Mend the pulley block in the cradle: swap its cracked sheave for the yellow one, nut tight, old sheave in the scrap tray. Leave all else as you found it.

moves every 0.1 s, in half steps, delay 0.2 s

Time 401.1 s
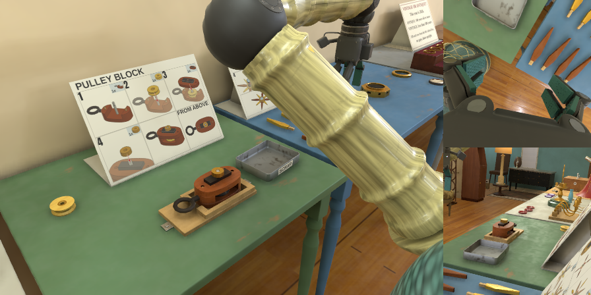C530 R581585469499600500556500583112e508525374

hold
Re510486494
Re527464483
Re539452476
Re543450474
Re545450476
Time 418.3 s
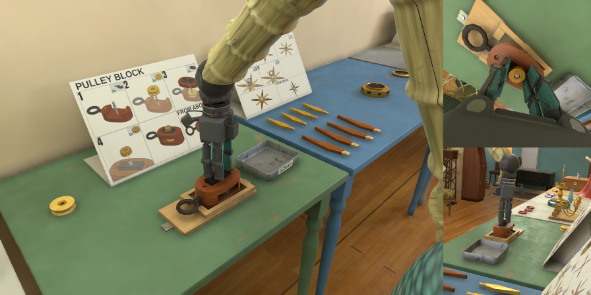C530 R496618429500600500541500591028e544492344

hold
R500500500500482500500
R500500500500440500500e542482542
R500500500500408500500
R500500500500396500500e542484542
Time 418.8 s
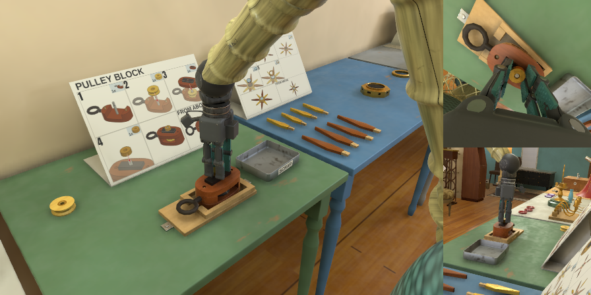C530 R496618429500600500531500595028e548490348

R500500500498394500500e517494517
R500500500498394500500e504500506
R500500500498398500500e500500502
R500502500498396500500e498500502
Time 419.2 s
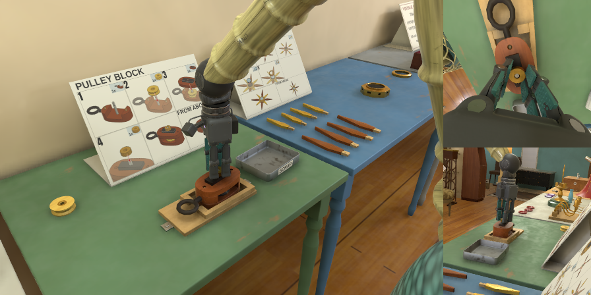C530 R496618429500600500456500590028e553489353

R500500500498396500500e498500502
R500500500498396500500e498500500
R500500500498396500500e498500500
R500500500500396500500e498500500
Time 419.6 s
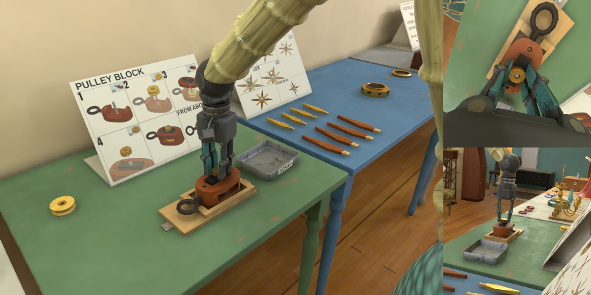C530 R496618429500600500406500534028e553488353

R500500500500396500500e500500500
R498500500500396500500e500500502
R498500500500396500500e500502500
R498500500498396500500e500502500
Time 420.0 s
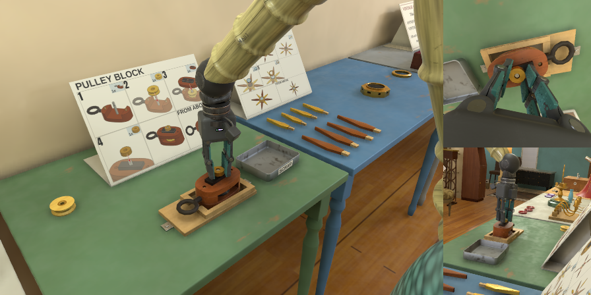C530 R496618429500600500406500467028e553488353

R500500500498396500500e500500500
R500502500498396500500e498500500
R500502498498396500500e500500502
R498500498498394500500e500500502
